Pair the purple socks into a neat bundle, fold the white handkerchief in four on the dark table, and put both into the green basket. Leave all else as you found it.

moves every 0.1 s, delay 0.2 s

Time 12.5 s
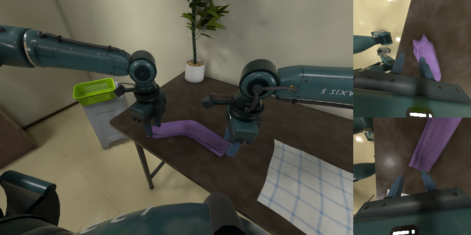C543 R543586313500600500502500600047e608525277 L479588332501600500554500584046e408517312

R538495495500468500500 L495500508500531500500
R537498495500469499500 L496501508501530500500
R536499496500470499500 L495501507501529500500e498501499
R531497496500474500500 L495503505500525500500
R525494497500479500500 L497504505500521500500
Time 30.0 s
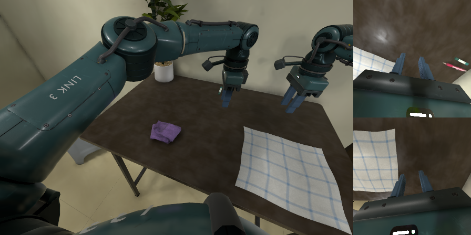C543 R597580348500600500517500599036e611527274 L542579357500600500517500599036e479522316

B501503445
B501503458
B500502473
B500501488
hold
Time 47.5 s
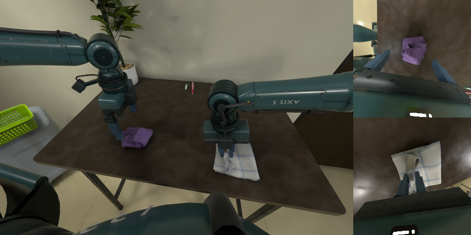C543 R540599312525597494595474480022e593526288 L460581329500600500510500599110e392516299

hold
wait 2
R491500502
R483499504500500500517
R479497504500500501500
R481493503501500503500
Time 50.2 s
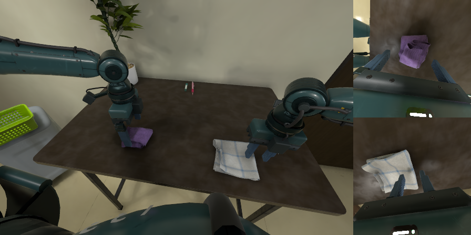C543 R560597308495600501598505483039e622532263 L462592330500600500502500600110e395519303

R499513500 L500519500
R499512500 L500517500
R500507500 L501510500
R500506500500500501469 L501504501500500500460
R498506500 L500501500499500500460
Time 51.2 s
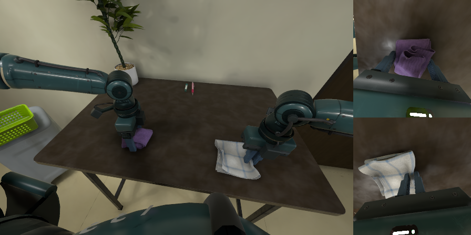C543 R557602309494600502598506483010e621535265 L462602330500600500501500600073e396525306

R499506499499500500495 L500500500500500500490
L500500500500500500490
L500500500500500500490
L500500501500500500490
L500500501500500500490
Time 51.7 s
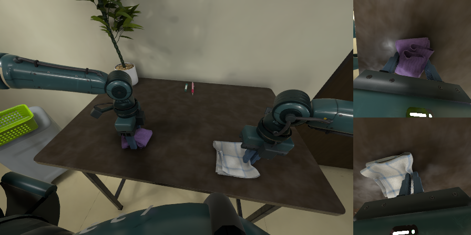C543 R557602309494600502598507483008e620535266 L462602330500600500501500600056e396525306

L500500500500500500490
L500500500500500500490
L500501501500500500490
L500501501500500500490
L501500500500500500490
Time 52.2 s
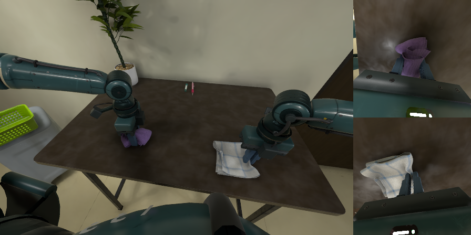C543 R557602309494600502598507483008e620535266 L462602330500600500501500600033e395525305

L501500500500500500490
L500501500499500500490
L500501500499500500491
L500501500500500500492
hold
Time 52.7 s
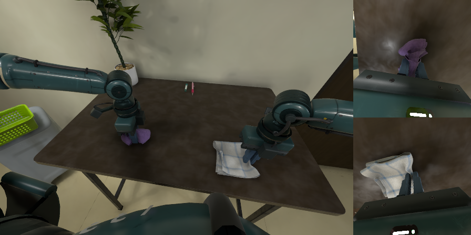C543 R557602309494600502598507483008e620535266 L462602330500600500501500600013e395525306

R499504499 L500500501
R496494500499500499500 L500494501
R492480500499499498500 L500487501
R488466502500499498500e489480510 L499481500
R487460502500500497500e488475510 L500478500
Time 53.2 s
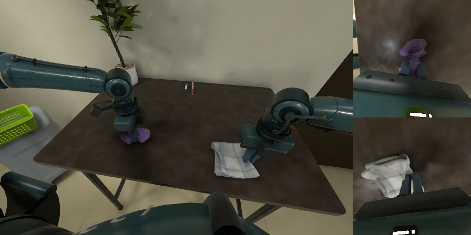C543 R555598309495600501598505483007e619533267 L462599330500600500501500600012e395524305

R487458503499501497500 L500478500
R487459503499502498500 L500479500500501500500
R488464505499506498500 L501483501500507500500
R491470507499511499500 L502487503500513500500
R494477508500514499500 L503493503500516500500e503495501
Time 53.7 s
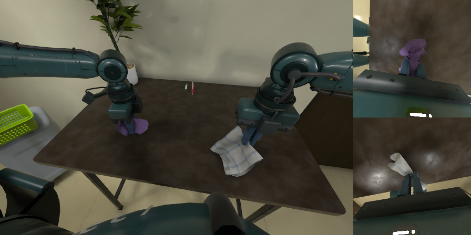C543 R548577311499600500598501479003e612521272 L462588330500600500506500600012e394521303

R496483509500516500500 L504498502500518500500e504496502
R497487509500516500500 L504499502500519500500
R498488509500516500500 L503499503500519500500
R498487509500517500500 L503499503500519500500
R497486509500517500500 L503499503500519500500
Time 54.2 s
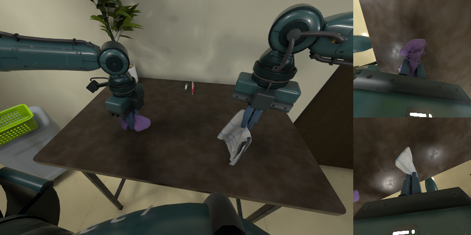C543 R546567315500600500588500452003e608516274 L464585332500600500538500593012e396519304

R497487508500516500500 L503499503501519500500
R497487508500516500500 L504499503501519500500
R497487509500516500500 L504499502500519500500e505497503
R497487509500516500500 L503499502500519500500
R498487509500516500500 L503499503500519499500
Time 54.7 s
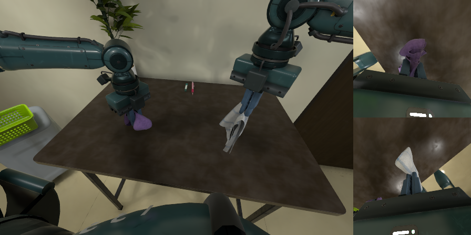C543 R544559320500600500568500427003e603511275 L466585333500600500568500574011e398519306

R497487508500517500500 L503499503500519500500
R497487509500517500500 L503499503500519500500
R498486509500516499500 L504499503500519500500
R498487508500516499500 L504499503500519500500
R497488508501515500500e491489500 L503499502501518500500e503497502
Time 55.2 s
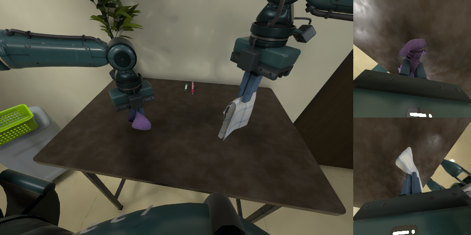C543 R543552325500600500543500410003e599507277 L468584335500600500589500546011e399520307

R498490507501512500500 L502499502501515500500
R498492505500509500500 L501499501500511500500
L501500501
L501500500500502500500
R501500500500500500500 L500500500
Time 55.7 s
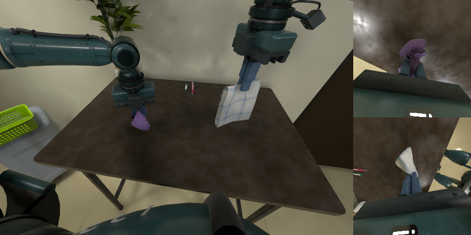C543 R541547328500600500524500403003e595503277 L469584336500600500597500524011e400520308

hold
R500500500
hold
hold
hold
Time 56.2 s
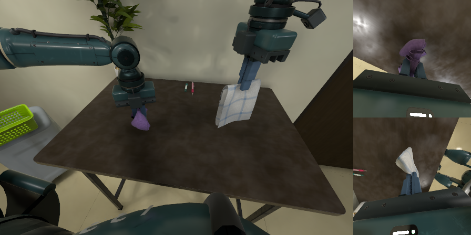C543 R542547328500600500524500403003e595503277 L469584336500600500597500524011e400520308

hold
hold
hold
hold
hold
hold
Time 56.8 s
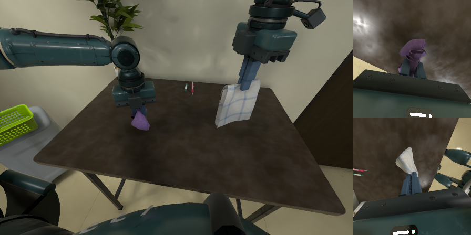C543 R541547328500600500524500403003e595503277 L469584336500600500597500524011e400520308

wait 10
B500502500
B500504500
L500500500 B499507500
B499509500
B499511500
B499513500
B498515500
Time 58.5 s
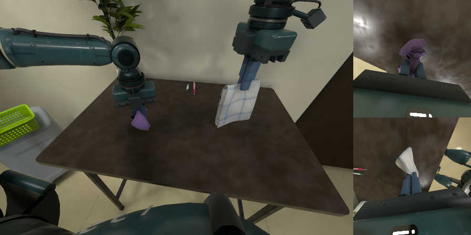C543 R541547328500600500524500403003e594503277 L469584336500600500597500524011e400520308

B498518500
B498520500
B498522500
B498523500
B497525500
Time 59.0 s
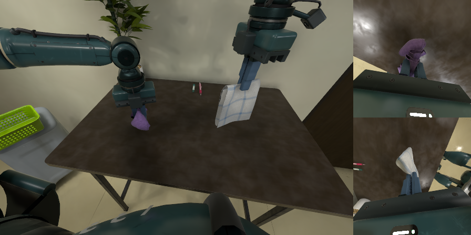C543 R541547328500600500524500403003e594503277 L469584336500600500597500524011e399520308

B497527500
B497529500
B497531500
B497532500
B497533500
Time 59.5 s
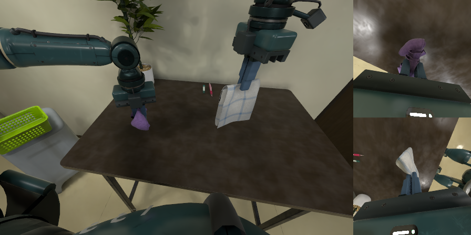C543 R541547328500600500524500403003e593503277 L469584336500600500597500524011e399520308

B496534500
B496536500
B496537500
B497538500
B496538500
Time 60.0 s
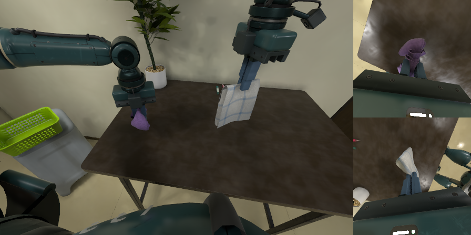C543 R541547328500600500524500403003e593503278 L469584336500600500597500524011e398520308

B496539500
B496539499
B496540499
B496540500
B496540500
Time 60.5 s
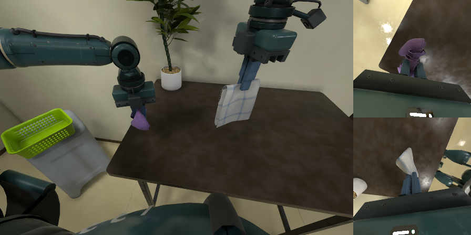C543 R541547328500600500524500403003e593503277 L469584336500600500597500524011e398520308

B496540500
B496540500
B496540500
B496540500
B496539500
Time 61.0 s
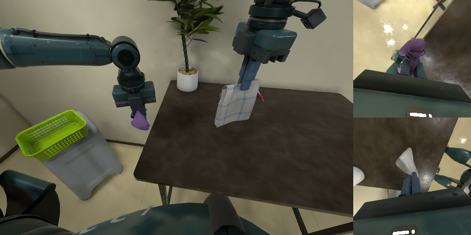C543 R541547328500600500524500403003e593503277 L469584336500600500597500524011e398520308

B496538500
B496538500
B496537500
B497536500
B497534500
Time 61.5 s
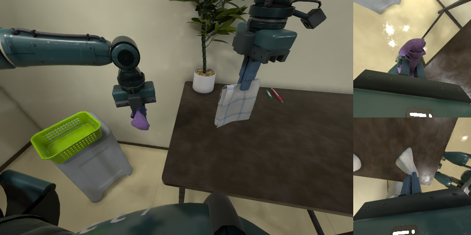C543 R541547328500600500524500403003e593503277 L469584336500600500597500524011e398520308

B497533500
B497532500
B497530500
B497529500
B497527500
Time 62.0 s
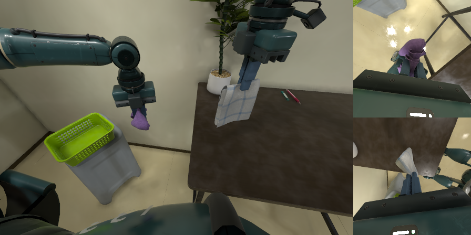C543 R541547328500600500524500403003e594503277 L469584336500600500597500524011e399520308

B497525500
B497523500
B498522499
B498520499
B498518500
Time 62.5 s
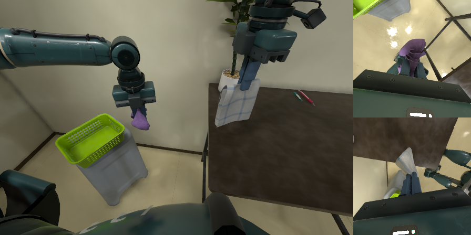C543 R541547328500600500524500403003e594503277 L469584336500600500597500524011e399520308

B499515501
B499513500
B499511500
B499509500
B499506500
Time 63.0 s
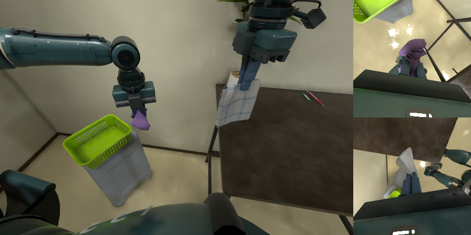C543 R541547328500600500524500403003e595503277 L469584336500600500597500524011e400520308

B500504500
hold
B501503505
B504507515
B509513528
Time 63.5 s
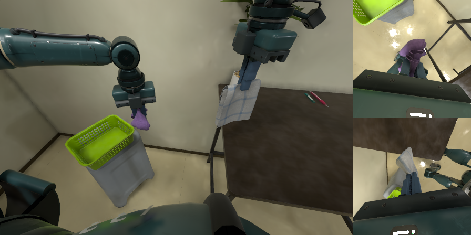C543 R541547328500600500524500403003e595503278 L469584336500600500597500524011e400520308

B513519540
B515525551
B517529559
B519532567
B521535572
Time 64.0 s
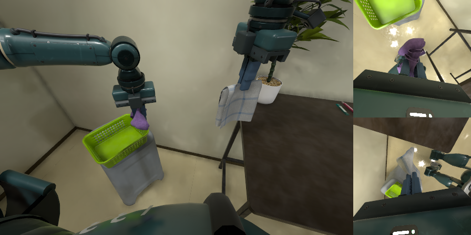C543 R541547328500600500524500403003e592503281 L469584336500600500597500523011e397520307

B522536575
B522537576
B521536575
L500500500500499500500 B520534571
B519531565
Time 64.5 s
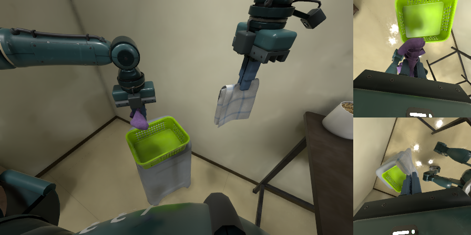C543 R541547328500600500524500403003e592503281 L469584336500600500597500523011e396520307

B517527558
B514523549
B511518538
B508512525
B504506513
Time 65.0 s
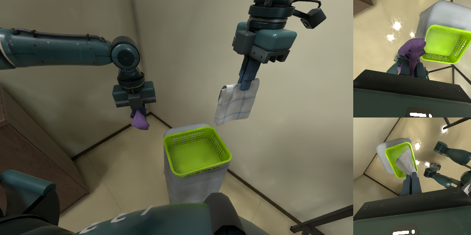C543 R542547328500600500524500403003e594503279 L469584336500600500597500523011e399520307

hold
hold
hold
hold
hold
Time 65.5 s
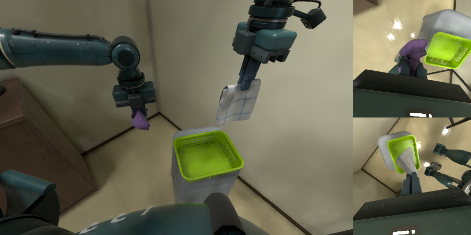C543 R541547328500600500524500403003e595503277 L469584336500600500597500523011e400520308

hold
hold
hold
hold
hold
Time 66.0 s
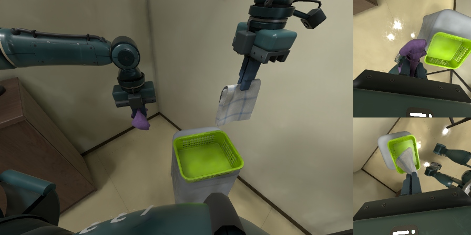C543 R541547328500600500524500403003e595503277 L469584336500600500597500523011e400520308

hold
hold
hold
hold
hold
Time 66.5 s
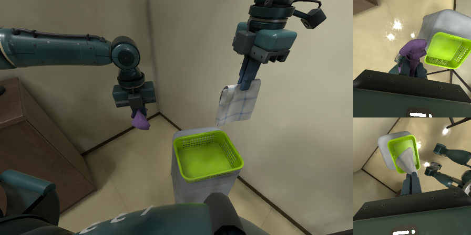C543 R541547328500600500524500403003e595503277 L469584336500600500597500523011e400520308

hold
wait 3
R500512505 L503504502
R499525512 L507510504
R499537518 L511515507
R499544521 L513517508
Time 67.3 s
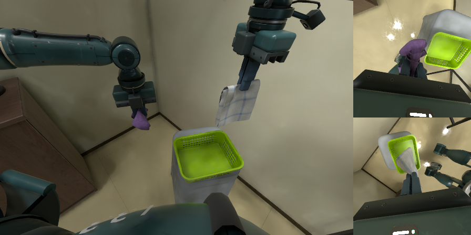C543 R541551329500600500524500403003e595506279 L470585337500600500597500523011e402520309

R499547521 L514518508
R499548522 L514518508
R499547522 L514517508
R499547522 L514517508
R499547522 L514518508e516505509
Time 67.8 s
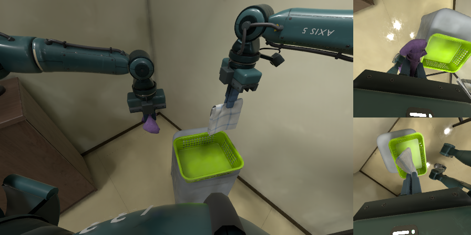C543 R541575341500600499524499403003e591518287 L477594341500600500597500523011e410524315

R499548522 L513518508500499499500e515505508
R499547521 L513518508
R498547520 L512518507
R499548515 L508519505
R499547509 L504519503
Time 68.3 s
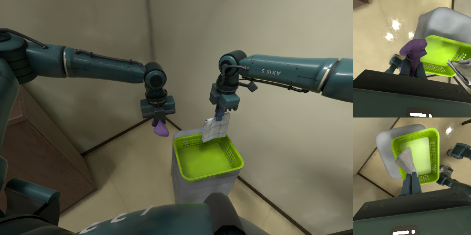C543 R540601352500600499524499403003e582534294 L484604345500600500597500524011e418528320

R499546504 L502519501
R500546502 L501518500
R501544498501500501500 L500515500
R501541494502500501500 L500512500
R502534490 L500508500
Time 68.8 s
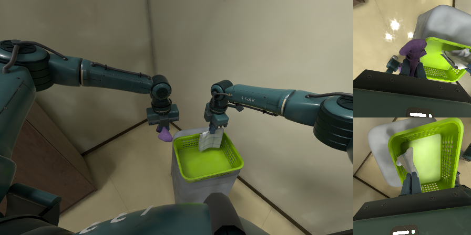C543 R540627356500600499524499403003e576549295 L486614347500600500597500524011e421533322

R503529486503500500500
R505526483503500500500
R505525481503500501500
R504522482 L500500500
R503520483502500501500
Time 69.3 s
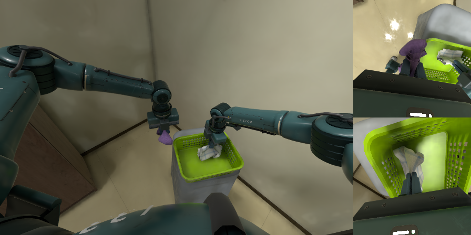C543 R542644349499600504524504403003e582556292 L486617347500600500597500524011e421534322

R504519484503500501500e511502495
R504517485503500501500 Le501496500
R503515487502500501500
R503514488502500500500
R502509493
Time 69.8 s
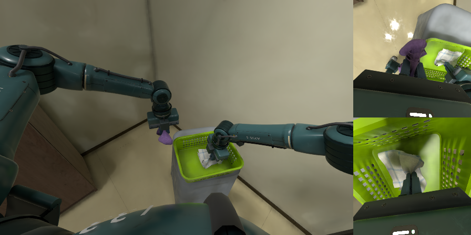C543 R544655340497600509524509403003e587558290 L486617347500600500597500524011e422533322

R501505496500500500517
hold
hold
hold
hold
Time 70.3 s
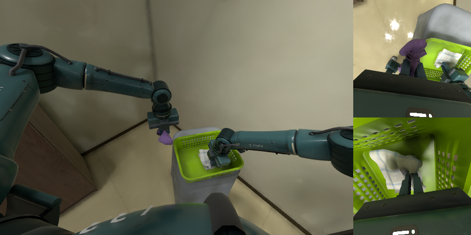C543 R544658337497599510524511403017e588559289 L486617347500600500597500524011e422533322

hold
R501491496499500500500
R502480492498500499500
R501466497496500499500
R500456504494500499540 L501500500
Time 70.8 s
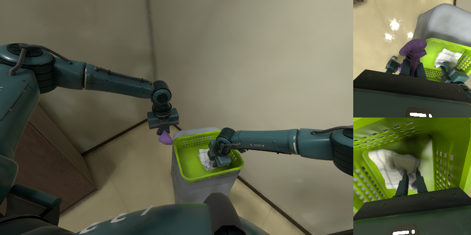C543 R545654336498600509524509403020e590556289 L486617347500600500597500524011e422533322

R503450505494500499540 L506503498
R508451501495500499540 L514506496
R518458493497500499540 L527511493
R527465486498500499540 L540515491
R531470483499500500540 L546517489e544512508
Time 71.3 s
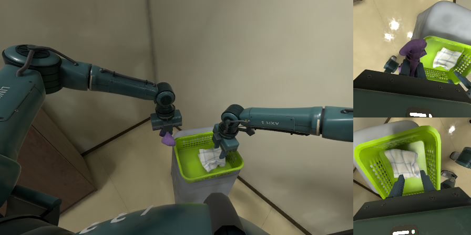C543 R549629336500600501524501403051e597542287 L492620345500600500597500524011e427535324

R531472483500500500540 L546519489e545511505
R529475484500500500540 L542524490
R524479486499500500532 L536529492
R515487491e511490488 L523535495
R508493496 L511538498
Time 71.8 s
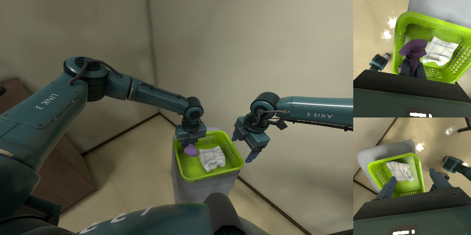C543 R564614327500600500524500403096e611532275 L515632340500600500597500524011e450544326

L503539499
L501537500
R500500500 L501530500
L500523500500499500500
L500520500e505511496
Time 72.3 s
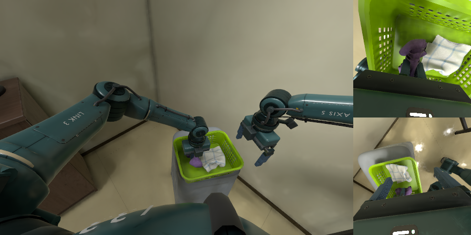C543 R566613326500600500524500403110e613531274 L518652340500600500597500524011e457558323

L500518500e507509497
L500511501
L500504500500500500540
L499503500500500500540
L499502500500500500540
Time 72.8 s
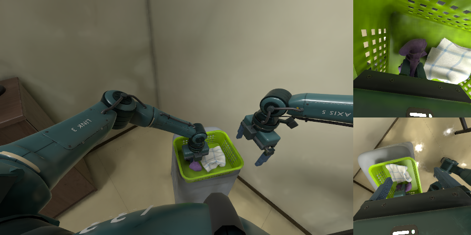C543 R566612326500600500524500403110e613531274 L518658340500600500597500524013e460561322

L499502499500500500531
hold
hold
hold
hold
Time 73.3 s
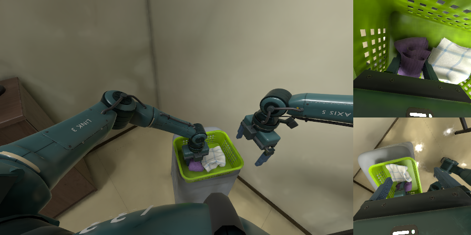C543 R566612326500600500524500403110e613531274 L518658340500600500597500524054e460561322

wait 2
L498490500
L498477500
L500466501
L499462500
L496460499e489472506
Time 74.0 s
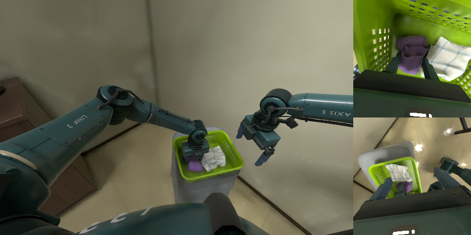C543 R566612326500600500524500403110e613531274 L518650340500600500597500524054e457556324

L492461497500500500540e486471505
L483463493500500501540e478473504
Re500499500 L473465490499500501540e468474502
L465468488499500500540e460474499
L462471487500500500537
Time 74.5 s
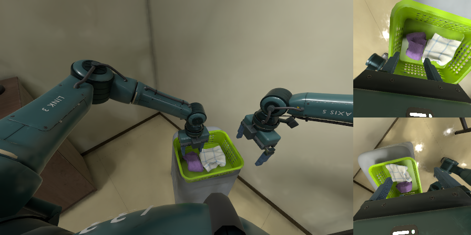C543 R566612326500600500524500403110e613530274 L511629337500600500597500524073e445540326

L461476486
L464475488
L470480490
L479487493
L489493496
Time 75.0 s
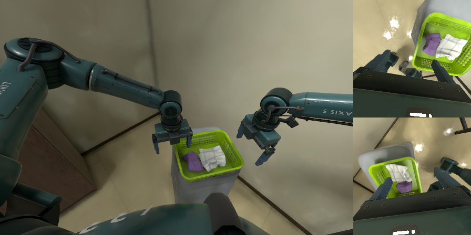C543 R566611326500600500524500403110e613530274 L492614330501600501597499524110e424530322

hold
hold
hold
hold
hold
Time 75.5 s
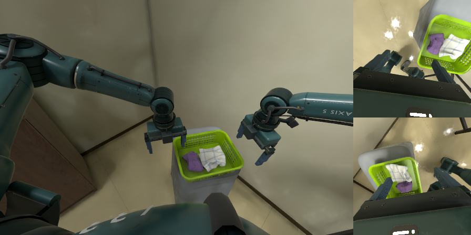C543 R566612326500600500524500403110e613530274 L489613329500600500597500524110e421529321

hold
hold
hold
hold
hold
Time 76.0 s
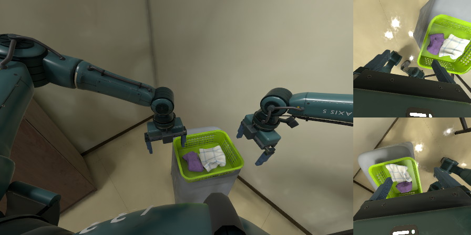C543 R566612326500600500524500403110e613530274 L490613329500600500597500524110e421529321

hold
